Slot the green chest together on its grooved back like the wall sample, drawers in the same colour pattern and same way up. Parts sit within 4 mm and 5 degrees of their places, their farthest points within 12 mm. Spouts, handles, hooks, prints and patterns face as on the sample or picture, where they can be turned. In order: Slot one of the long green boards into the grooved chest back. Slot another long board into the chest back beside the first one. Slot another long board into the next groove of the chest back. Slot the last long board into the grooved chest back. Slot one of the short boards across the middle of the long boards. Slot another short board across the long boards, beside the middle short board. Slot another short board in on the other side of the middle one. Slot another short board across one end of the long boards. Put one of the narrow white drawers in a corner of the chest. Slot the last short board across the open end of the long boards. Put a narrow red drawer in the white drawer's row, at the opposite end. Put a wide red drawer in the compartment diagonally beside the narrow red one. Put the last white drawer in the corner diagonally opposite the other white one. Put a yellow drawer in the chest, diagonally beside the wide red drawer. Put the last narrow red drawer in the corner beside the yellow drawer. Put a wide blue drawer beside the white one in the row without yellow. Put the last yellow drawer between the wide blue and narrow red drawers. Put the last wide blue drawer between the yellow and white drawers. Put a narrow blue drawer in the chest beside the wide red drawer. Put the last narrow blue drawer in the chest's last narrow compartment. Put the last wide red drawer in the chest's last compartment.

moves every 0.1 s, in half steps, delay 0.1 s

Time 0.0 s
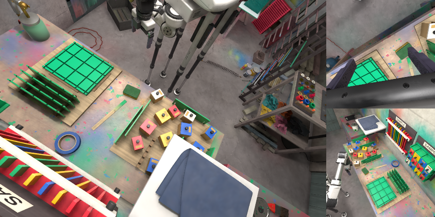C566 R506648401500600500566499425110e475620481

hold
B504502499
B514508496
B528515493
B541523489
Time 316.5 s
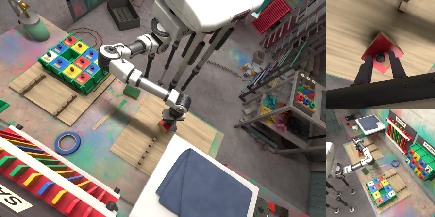C566 R554696308501600496400501495034e474636355

R499504502
R498504499500500500500
hold
hold
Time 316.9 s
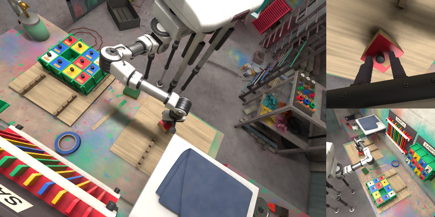C566 R554697308501600500400501497034e475637354

hold
hold
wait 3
R500486500
R499474502
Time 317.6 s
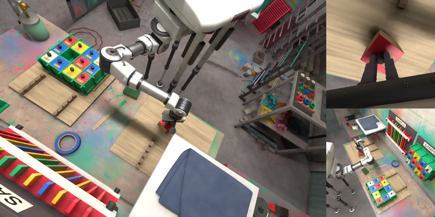C566 R554697308501600500400501497016e475637353

R499462502
R495460504500498500500
R479462513500492500500e482494519
R456468528502484501500
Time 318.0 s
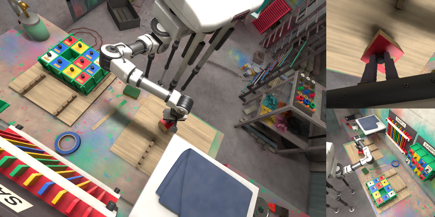C566 R554691308501600500400501497016e475634355

R434470542502474501500
R417468551500468500500
R407466556500464500500
R405466560502464501500
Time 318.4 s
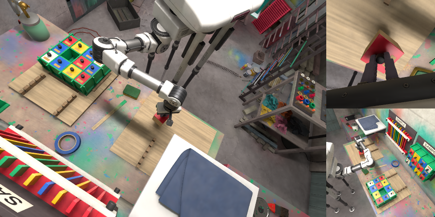C566 R542684315500600499402500481016e465634365

R404466562502462501500
R402466561502462501500e446508600
R402466561503462499500e453500607
R403466559502464501500e463490615
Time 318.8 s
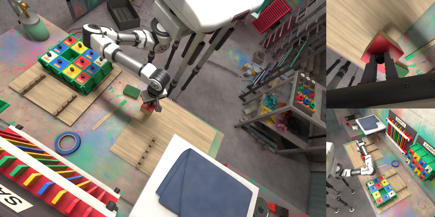C566 R522677327501600499410500457016e453637383

R403466559500464500500e471492617
R402466561500462500500e480490621
R402468561502462501500e487492617
R402472561502462501500e498488617
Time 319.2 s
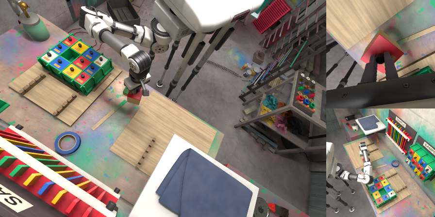C566 R503671339501600499424500435016e447636407

R402476561502462501500e507486615
R401478562500462500500e517480617
R401482562500460500500e520488609
R401488562500460500500e525492600
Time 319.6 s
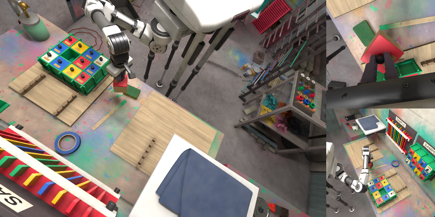C566 R483665351501600499443500418016e447633430

R399494561502460501500e528494591
R398496563502460501500e529498582
R398498563502460501500e530496571
R401500562500460500500e525506561
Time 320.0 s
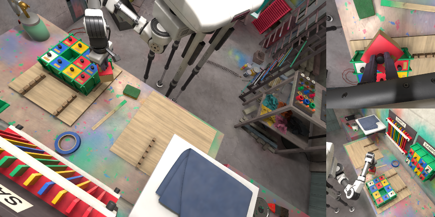C566 R463664363501600499467500406016e452632449

R401500562500460500500e526500555
R401500562500460500500e522504545
R398500563502462501500e524494538
R399502561499460502500e518500529
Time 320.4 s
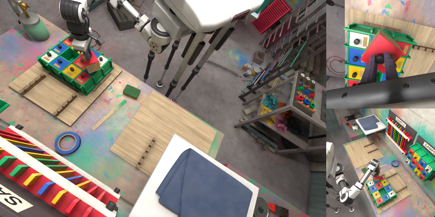C566 R443664375501600499494499400016e458633460

R399504561499460502500e519490523
R404508562500460500500e510500515
R412516555502466501500
R428524544502472501500
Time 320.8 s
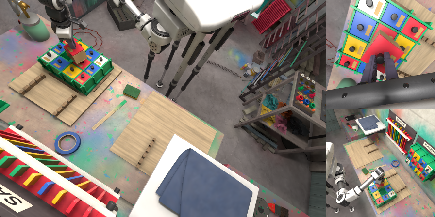C566 R423665387502600499521499402016e461632465

R453528528501482503500
R476526514499490502500
R494516503
R498506499500498500500
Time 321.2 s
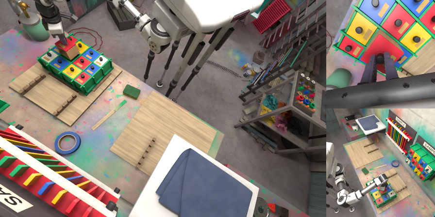C566 R412669394501600499534499406016e460637466

R501500498
hold
hold
hold
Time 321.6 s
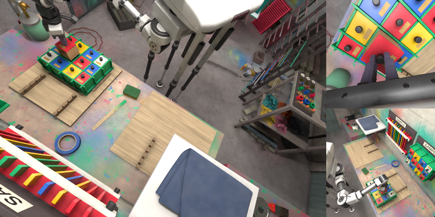C566 R412670394501600499535499406016e460637467

R499506497
R499512497501500503500
R499514497
R500512500
R500510500e504496505
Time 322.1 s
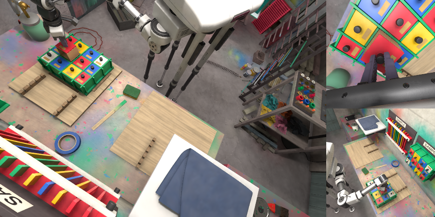C566 R412672393499600500535500406016e459638467

R500512500e505490503
Re505490503
hold
hold
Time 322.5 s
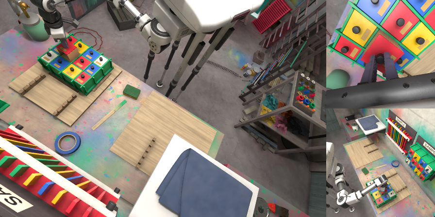C566 R412674393499600500535500406016e460637467

hold
R500508500
R500520500
R500538500
R499550502
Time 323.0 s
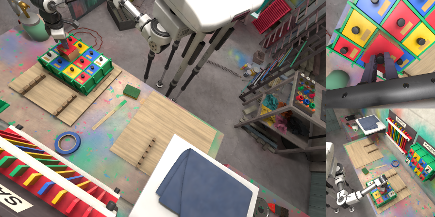C566 R412676393500600500535500406016e460638468

R499558502
R500556500
R501544498
R500530500
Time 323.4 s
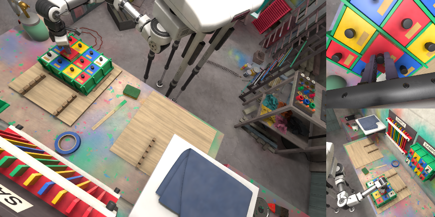C566 R412687393499600499535500406016e460643469

R500514500
R500506500
hold
hold
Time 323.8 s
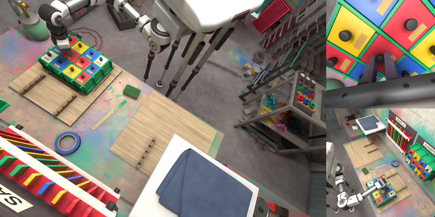C566 R412690393500600499535500406016e459645470

R500502500500500500514
hold
hold
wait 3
R500498500
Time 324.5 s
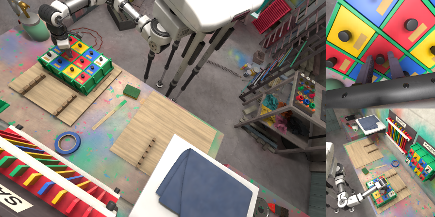C566 R412691393499600499535500406030e459645470

hold
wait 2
R500490500
R500476500
R504454498
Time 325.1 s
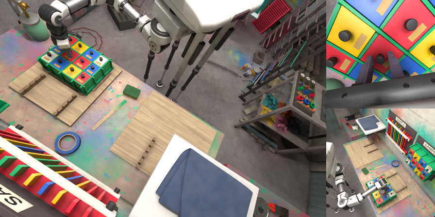C566 R412690393499600499535500406030e459645470

R510438494
R533434480
R555440465
R577456452
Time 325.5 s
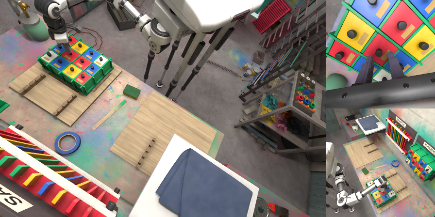C566 R414679392499600499535500406030e460639468

R589470448
R595484445e502472485
R596490443e499472481
R595494440e496472475
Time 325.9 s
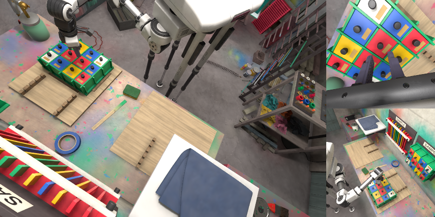C566 R431672382499600500535500406030e461633466

R595496440
R597496441
R596494443
R587496447
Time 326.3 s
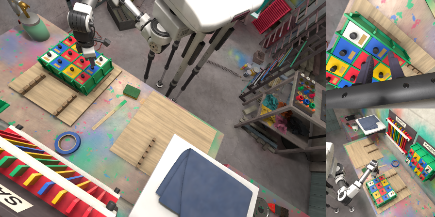C566 R450671371499600500535500406030e459628460

R575496456e475504455
R553498469498500499500e476516462
R533500480
R515500490
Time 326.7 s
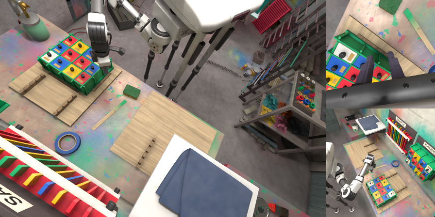C566 R466670362499600500535500406030e456627451

hold
hold
hold
hold
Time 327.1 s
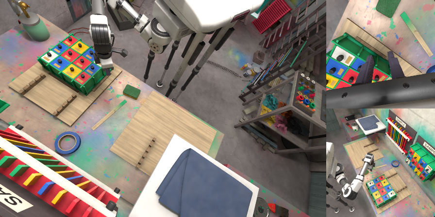C566 R468670361500600499535500406030e455627450

hold
hold
hold
hold
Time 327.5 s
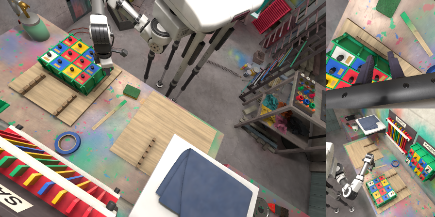C566 R468670361500600499535500406030e455627450

hold
hold
hold
hold
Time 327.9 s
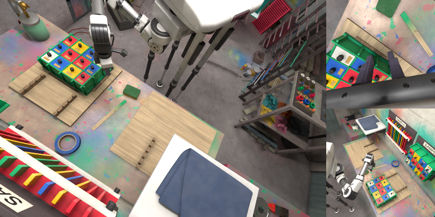C566 R468670361500600499535500406030e455627450

done
